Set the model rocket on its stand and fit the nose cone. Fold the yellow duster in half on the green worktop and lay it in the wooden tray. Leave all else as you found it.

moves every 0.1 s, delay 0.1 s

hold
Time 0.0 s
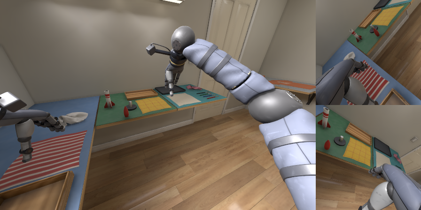C526 R513538373500600500492500600096t515488623i521606624m504606625r487607622l472604602e575531312 L412560312500600500509500400096t515512623i521394624m504394625r487393622l472396602e362554242 E495526

E500507
E499520
E498530
E498526
hold
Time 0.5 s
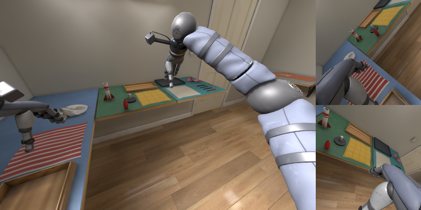C531 R512536374500600500491500600096t515488623i521606624m504606625r487607622l472604602e574529313 L412559312500600500509500400096t515512623i521394624m504394625r487393622l472396602e362552241 E495531

hold
hold
hold
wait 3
B503500501
B511500502
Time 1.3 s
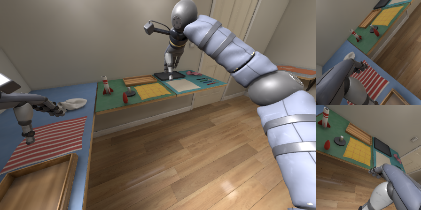C533 R512536374500600500491500600096t515488623i521606624m504606625r487607622l472604602e574528313 L411558312500600500509500400096t515512623i521394624m504394625r487393622l472396602e362551241 E495533

B520500505
B529500507
B538500509
B545500510
B551501512
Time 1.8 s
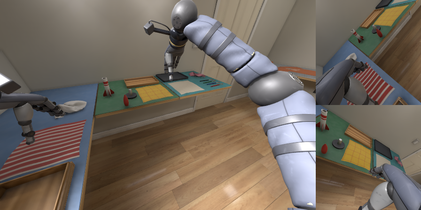C533 R512535374500600500491500600096t515488623i521606624m504606625r487607622l472604602e574528314 L411558312500600500509500400096t515512623i521394624m504394625r487393622l472396602e362551242 E495533

B557501513
B562501513
B565501513
B567501514
B568501514
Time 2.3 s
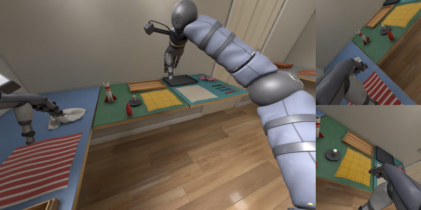C533 R512536374500600500491500600096t515488623i521606624m504606625r487607622l472604602e573528317 L411558312500600500509500400096t515512623i521394624m504394625r487393622l472396602e362551244 E495533

B567501515
B566501515
B563501513
B559501512
B554501512
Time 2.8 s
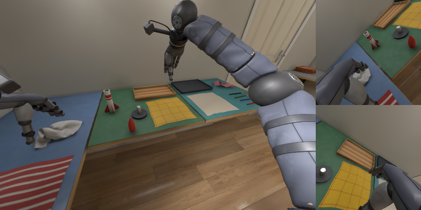C533 R512536374500600500491500600096t515488623i521606624m504606625r487607622l472604602e574528313 L411558312500600500509500400096t515512623i521394624m504394625r487393622l472396602e362551241 E495533

B549501510
B542500508
B533500506
B525500506
B516500505
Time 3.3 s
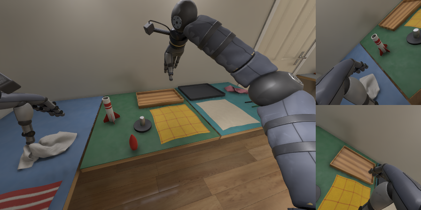C533 R512536374500600500491500600096t515488623i521606624m504606625r487607622l472604602e574528313 L412558312500600500509500400096t515512623i521394624m504394625r487393622l472396602e362551241 E495533

B507500502
hold
hold
hold
Li501500500r500505501
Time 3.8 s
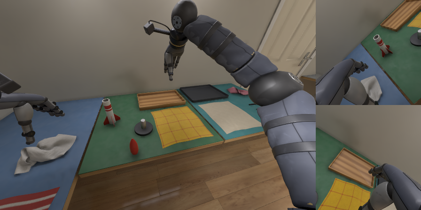C533 R512535374500600500491500600096t515488623i521606624m504606625r487607622l472604602e574528314 L411558312500600500509500400096t515512623i521394624m504394625r487393622l472396602e362551242 E495533

Lm501500500r500528499l501515506
Li502500500m502500500r501559478l505546502
Lr502557452l507562477
Lr503531449l505544453
Ll502515461
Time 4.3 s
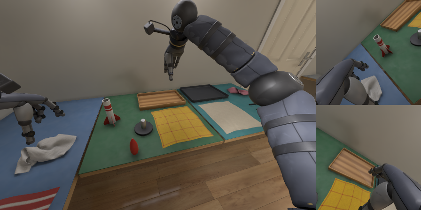C533 R512536374500600500491500600096t515488623i521606624m504606625r487607622l472604602e574528313 L411558312500600500509500400096t515512623i523395624m506394625r489453598l476445602e362551241 E495533

Ll500500480
hold
Lr500500499l501500497
Re503490495
Re506483491
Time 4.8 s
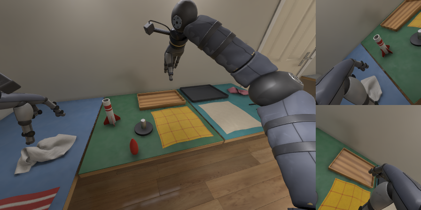C533 R512536374500600500491500600096t515488623i521606624m504606625r487607622l472604602e574528313 L411558312500600500509500400096t515512623i523394624m506394625r490460567l478461560e362551241 E495533

Re506481490
Re505482490
Re503484491
hold
hold
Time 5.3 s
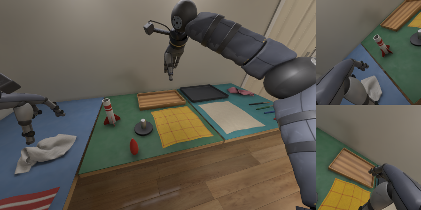C533 R512536374500600500491500600096t515488623i521606624m504606625r487607622l472604602e577519308 L411558312500600500509500400096t515512623i523394624m506394625r490460566l479461560e362551241 E495533

hold
L504498509500504500500t500497501i500506501m500503500
L508496521500508500500t500489501i500515501m500512500
L513495535500512500500t500488501i501514500m500512500
L517494545500516500500t500488500i501511500m500512500
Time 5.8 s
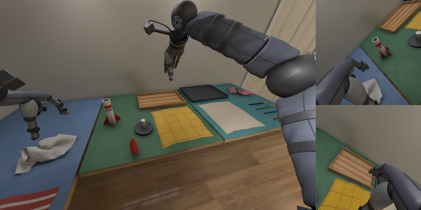C533 R512535374500600500491500600096t515488623i521606624m504606625r487607622l472604602e577518308 L413557316500600500503500400092t515508624i523403626m506399625r490460566l479461560e363551246 E495533

L519494550500518500500t500489500i500511500m500512500
L519495551501518500500t500488500i500506500m500512500
L520497551501518500500t500494500i500505500m500505500e521495540
L520499551501518500500t500496500m500504500
L521500551501518500500t500497500i500503500
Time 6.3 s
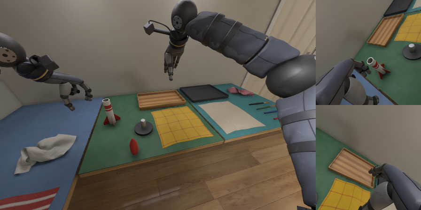C533 R512536374500600500491500600096t515488623i521606624m504606625r487607622l472604602e577518308 L423554343500600499471499404057t515490624i524418625m506417625r490460566l479461560e372549269 E495533

L520502548501517500500t501484498i499508499m500509498r500500498l500500498
L516503537501514500500t500496500i500503500m500503500r500500499l500500499
L511503525501510500500t500503500i500498500m500499500r500500501l500500501
L505501512t499507501r500500501l500500501
L501500503
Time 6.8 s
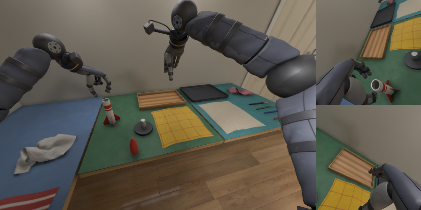C533 R512536374500600500491500600096t515488623i521606624m504606625r487607622l472604602e577518308 L432555365500600499445499417045t515483624i524423625m506422625r490460565l478461559e386548287 E495533

hold
hold
L500504500
L500511501
L499520501
